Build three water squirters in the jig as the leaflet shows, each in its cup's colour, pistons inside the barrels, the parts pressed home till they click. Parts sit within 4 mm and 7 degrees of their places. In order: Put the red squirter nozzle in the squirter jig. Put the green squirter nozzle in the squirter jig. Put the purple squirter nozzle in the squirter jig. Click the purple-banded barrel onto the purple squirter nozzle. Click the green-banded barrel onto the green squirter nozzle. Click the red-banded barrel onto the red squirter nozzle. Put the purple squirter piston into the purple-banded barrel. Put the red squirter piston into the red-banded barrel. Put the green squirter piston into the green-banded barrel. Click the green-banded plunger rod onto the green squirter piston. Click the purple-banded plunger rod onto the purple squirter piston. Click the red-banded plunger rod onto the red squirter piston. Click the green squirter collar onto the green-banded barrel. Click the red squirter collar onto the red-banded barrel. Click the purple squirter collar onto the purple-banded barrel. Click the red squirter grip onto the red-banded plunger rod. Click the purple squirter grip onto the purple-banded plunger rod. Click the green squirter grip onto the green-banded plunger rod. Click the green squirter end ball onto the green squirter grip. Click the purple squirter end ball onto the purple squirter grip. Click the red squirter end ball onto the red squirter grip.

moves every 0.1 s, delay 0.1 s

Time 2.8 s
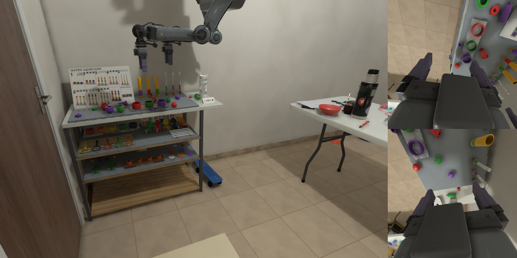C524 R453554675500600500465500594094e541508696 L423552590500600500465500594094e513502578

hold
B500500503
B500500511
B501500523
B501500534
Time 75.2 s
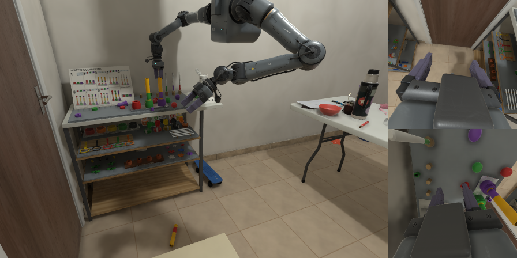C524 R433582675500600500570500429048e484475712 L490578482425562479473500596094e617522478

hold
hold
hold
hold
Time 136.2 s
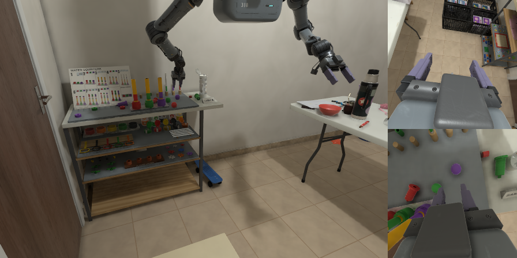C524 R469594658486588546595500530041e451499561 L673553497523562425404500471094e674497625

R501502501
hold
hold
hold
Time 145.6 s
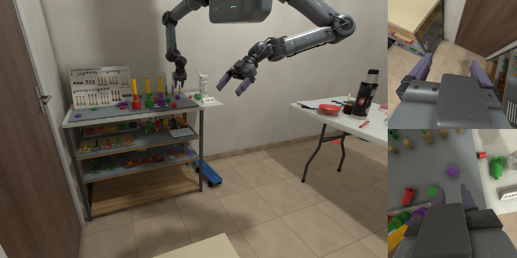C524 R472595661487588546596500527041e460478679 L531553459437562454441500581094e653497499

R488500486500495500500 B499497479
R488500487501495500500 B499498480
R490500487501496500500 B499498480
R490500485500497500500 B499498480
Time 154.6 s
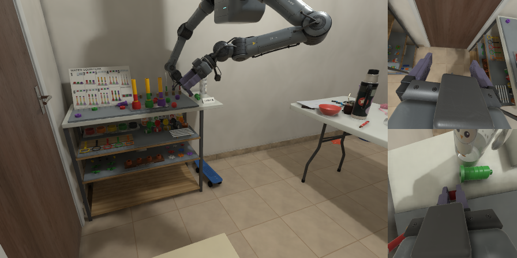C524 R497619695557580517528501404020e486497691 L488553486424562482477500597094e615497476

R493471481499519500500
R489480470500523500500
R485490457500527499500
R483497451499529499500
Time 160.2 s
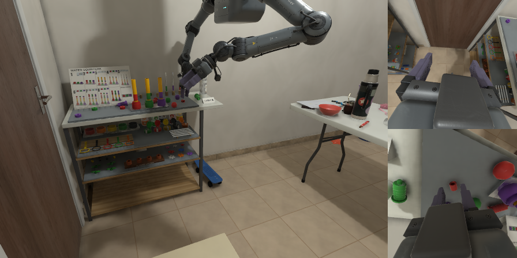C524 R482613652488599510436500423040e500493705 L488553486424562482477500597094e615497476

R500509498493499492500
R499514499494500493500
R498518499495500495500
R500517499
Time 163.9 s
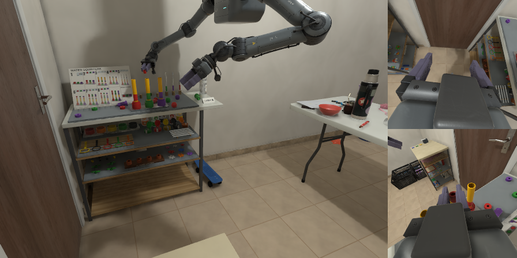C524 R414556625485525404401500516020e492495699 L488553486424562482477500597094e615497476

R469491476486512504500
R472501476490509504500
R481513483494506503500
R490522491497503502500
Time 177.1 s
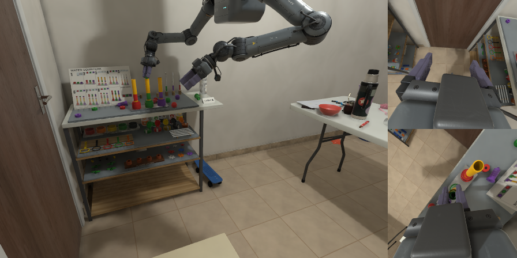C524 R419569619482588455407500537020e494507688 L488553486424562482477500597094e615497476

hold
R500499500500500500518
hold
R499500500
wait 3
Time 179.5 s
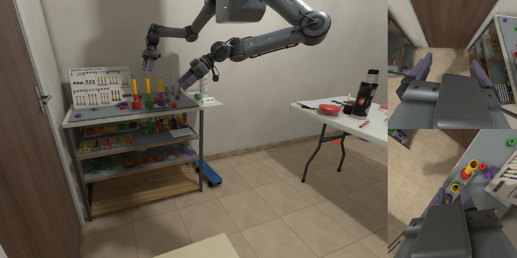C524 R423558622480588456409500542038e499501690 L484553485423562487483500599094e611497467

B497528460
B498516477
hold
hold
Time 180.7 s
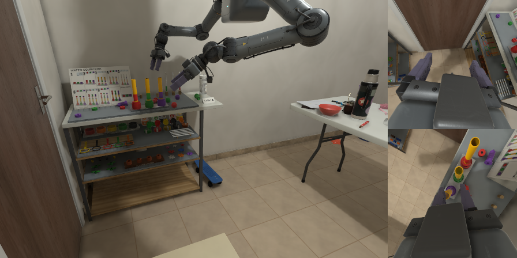C524 R433558631475588460415500553035e516499688 L476553483422562496495500600094e600497450

R509502550507496495500e499470520
R509501554509496494500e497469518
R509501555510496494500e496470515
R510502554510496494500e496474511
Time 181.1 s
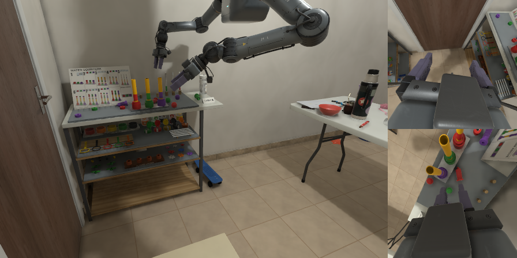C524 R436559653484594470412500548031e516486696 L476553483422562496495500600094e600497450

R510501555510496494500e497478508
R509501555510496495500e496481506
R509501554510496495500e496484504
R509502554511496495500e494485503
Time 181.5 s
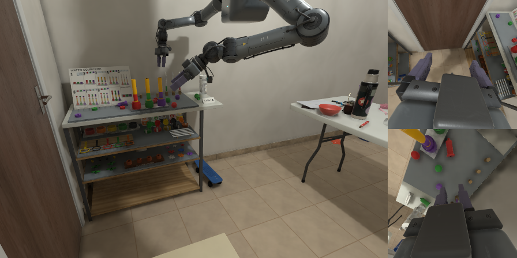C524 R439559678493598484409500542031e514476700 L476553483422562496495500600094e600497450

R509505553510496495500e494488501
R508508550509497496500
R506515536507498497500
R503521521
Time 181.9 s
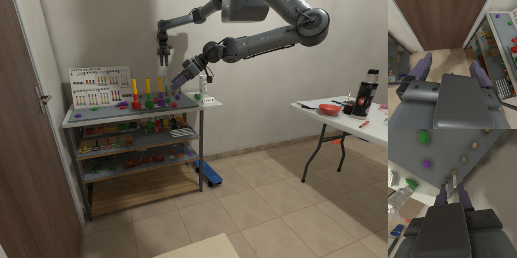C524 R442562701499600498407500538031e512471700 L476553483422562496495500600094e600497450

R501519509
R500513503501500500500
R500507499
R500503499
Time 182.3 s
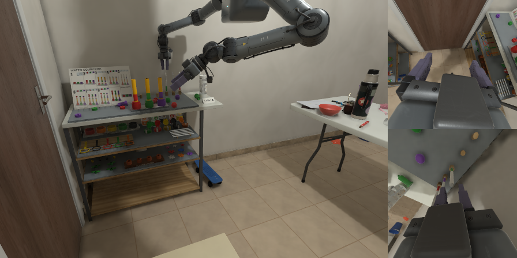C524 R442569705500600500407500537031e510474698 L476553483422562496495500600094e600497451

hold
hold
hold
hold
R500505499
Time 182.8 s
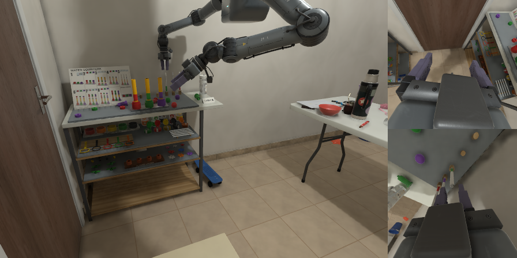C524 R442569705500600500407500537031e510474698 L476553483422562496495500600094e600497451

R499512499
R499521498
R500526499
R500522499
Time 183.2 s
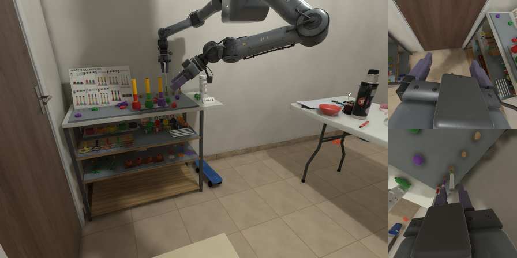C524 R442576704500600500407500537031e508477696 L476553483422562496495500600094e600497451

R500514500500499501470
R500507501
R500503501500500500500
hold
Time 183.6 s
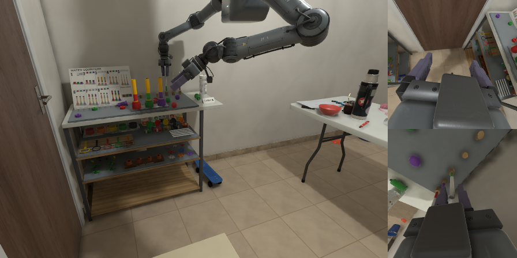C524 R442582704500600500407500536021e507480694 L476553483422562496495500600094e600497451

hold
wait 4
R499499500
hold
hold
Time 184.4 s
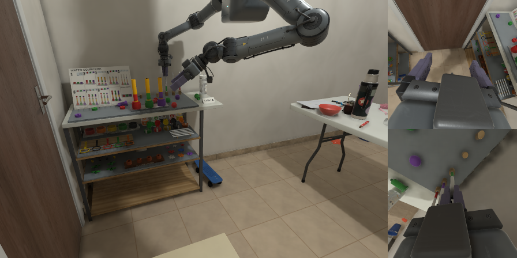C524 R442582704500600500407500536011e507480694 L476553483422562496495500600094e600497451

hold
R499493500
R499485500
R499478500
R500473500
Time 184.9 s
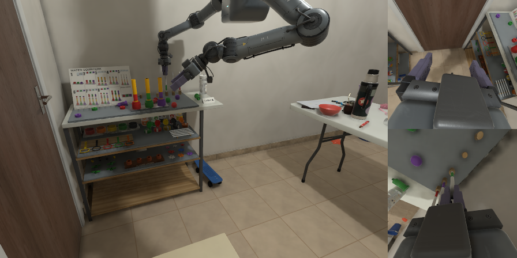C524 R442579704500600500407500536011e507479695 L476553483422562496495500600094e600497450

R499470497
R498467493
R494466480
R490466467e494484502
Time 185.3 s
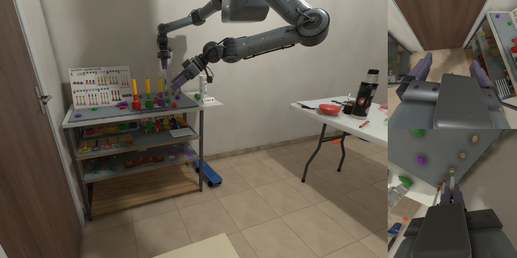C524 R441565702499600500407499536011e510473699 L476553483422562496495500600094e600497450

R487469460e488481499
R487472458e484482496
R487474456e480482493
R486474456e480482491
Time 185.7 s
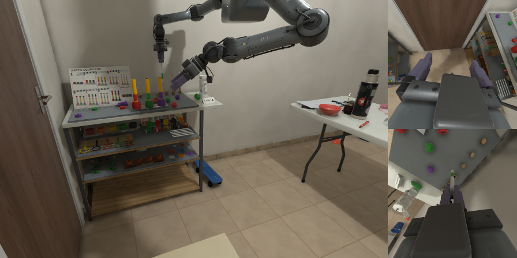C524 R437551686499600500407499536011e506466699 L476553483422562496495500600094e600497450

R486474456e479482489
R487475455e478480487
R487475455e475476484
R486474456e474475481
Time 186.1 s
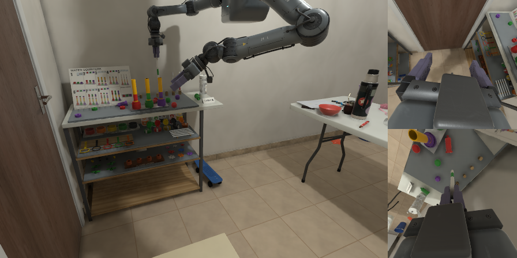C524 R432540666500600500407500536011e497457694 L476553483422562496495500600094e600497451

R486474456500501500500e475476480
R486475455e476476477
R486475456e477473474
R486475455e478470471
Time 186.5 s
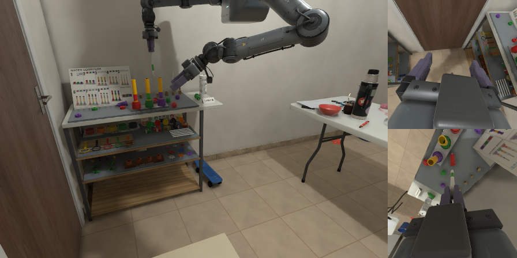C524 R426528646500600500407499537011e486446684 L476553483422562496495500600094e600497450

R486480456e480470468
R487485460e482471466
R490497470e488480474
R494509482e492493483
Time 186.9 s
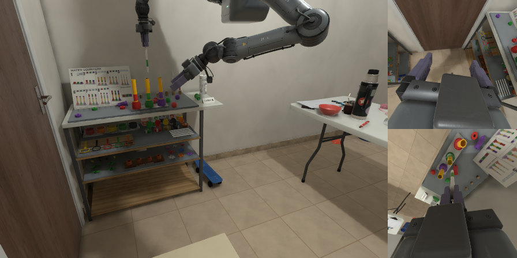C524 R422520628500600500407500537011e478433669 L476553483422562496495500600094e600497450

R498513492e496502493
R499511498e498504498
R500507500
hold
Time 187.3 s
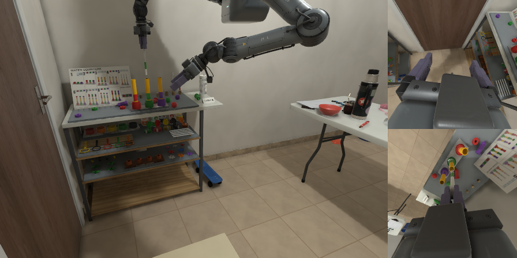C524 R420523621500600500407500537011e475432664 L476553483422562496495500600094e600497450

hold
hold
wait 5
R501506499
R502513498
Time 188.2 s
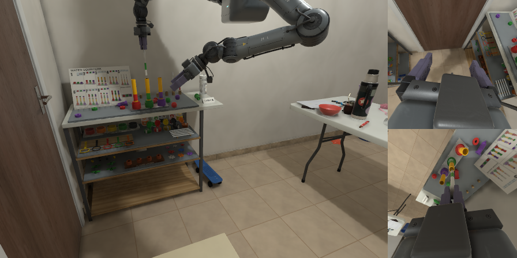C524 R420524621500600500407500537011e475432664 L476553483422562496495500600094e600497450

R501520498
R500525499
R500535500
R500544500
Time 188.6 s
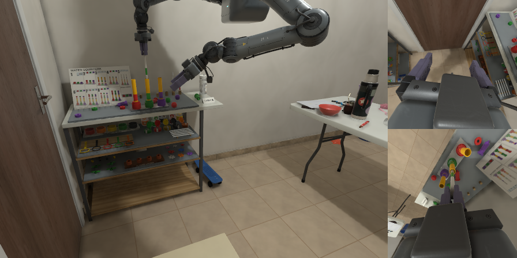C524 R420534621500600500407500537011e474437664 L476553483422562496495500600094e600497450

R501549500
R500549500e494525491
R500544500
R500535500
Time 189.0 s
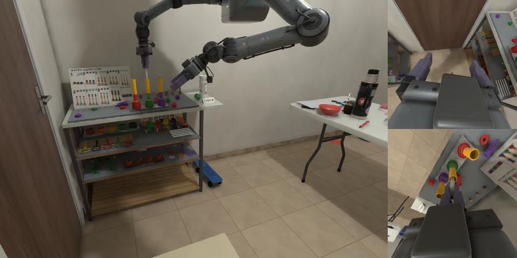C524 R420556621500600500407500537011e472448660 L476553483422562496495500600094e600497450

R500526500
R500519500
R500515500
R501513500
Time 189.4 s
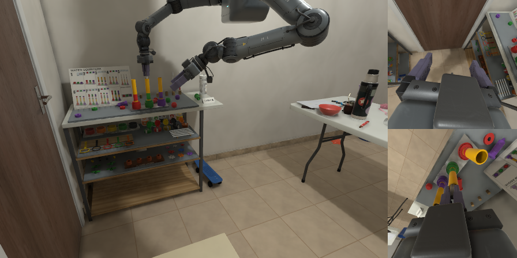C524 R420566621500600500407500537011e471456657 L476553483422562496495500600094e600497450

R503514500
R505514501
R507518502
R509522502
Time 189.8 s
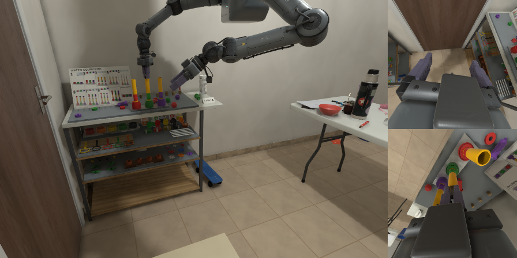C524 R420570621499600500407500537011e471459656 L476553483422562496495500600094e600497450

R510522502
R508517501
R505507500
R501498499e498495496
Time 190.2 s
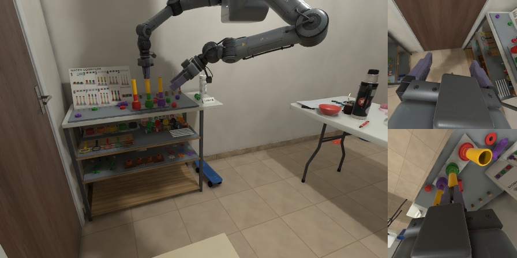C524 R420571621499600499407499537011e471460657 L476553483422562496495500600094e600497450

R500496500
R499496500
hold
hold
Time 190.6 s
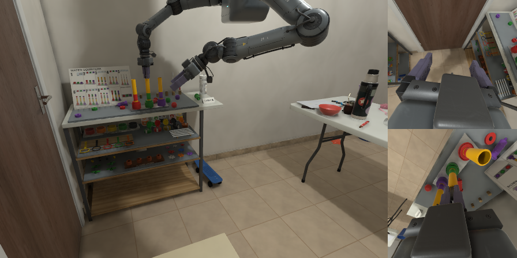C524 R420570621499600500407499537011e471458656 L476553483422562496495500600094e600497450

hold
R500502500
R500504500500500500517
R500504500
R500502500
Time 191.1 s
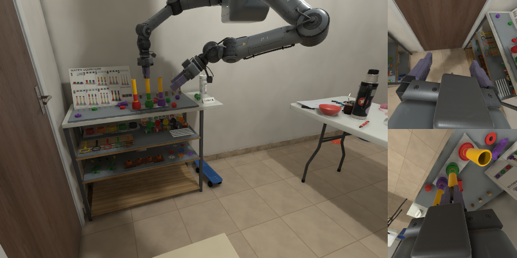C524 R420570621499600500407499537011e471458656 L476553483422562496495500600094e600497450

hold
hold
hold
hold
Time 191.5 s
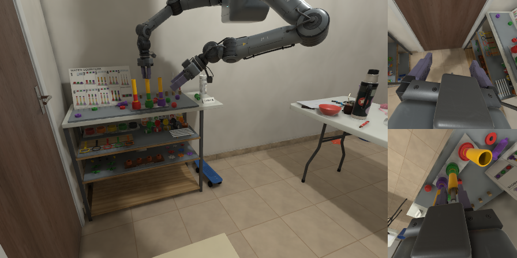C524 R420571621499600500407499537028e471459656 L476553483422562496495500600094e600497450

hold
hold
hold
R500494500
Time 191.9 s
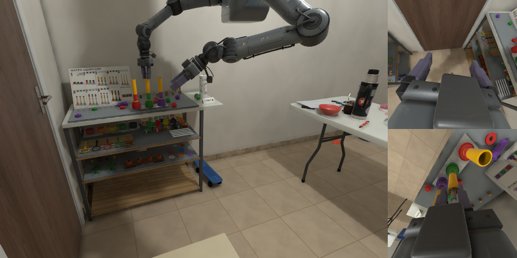C524 R420571621499600500407499537028e471459656 L476553483422562496495500600094e600497450

R500485500
R500474501
R502469504500500500503
R507472516
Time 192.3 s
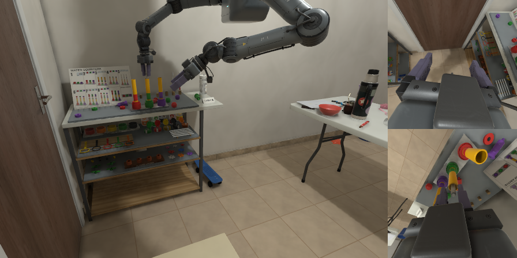C524 R420564621499600500407499537028e471455658 L476553483422562496495500600094e600497450

R513480529
R518490540e519487534
R521498546
R522501549
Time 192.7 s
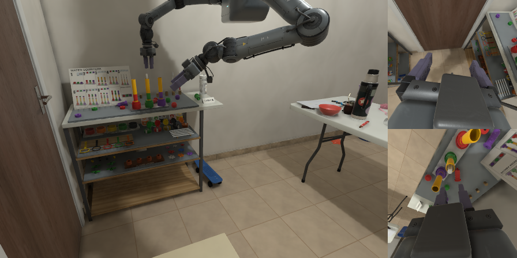C524 R425555633499600500407499537031e477448671 L476553483422562496495500600094e600497450

R523503549
R522503549
R522504549500500499500
R521504548
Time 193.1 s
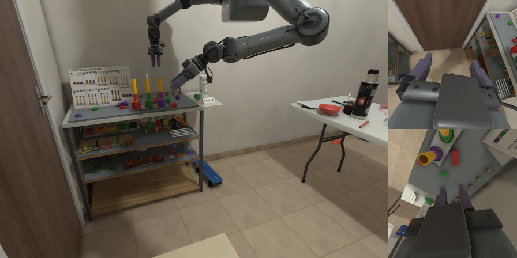C524 R434556655499600500407499537031e489447687 L476553483422562496495500600094e600496451

R521503548
R522503549
R522503549e531507521
R522504548e531508518
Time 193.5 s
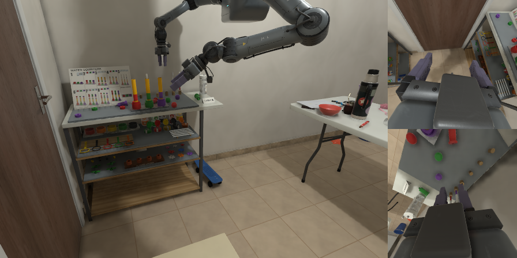C524 R443557677500600500407500537031e502448698 L476553483422562496495500600094e600496451

R522505549e529506514
R521507548
R520511545
R516517534
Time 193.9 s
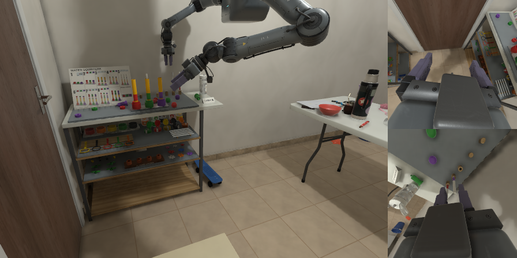C524 R452560699500600500407500537031e514451705 L476553483422562496495500600094e600497450

R510521521
R504519509
R500513503
R500507500
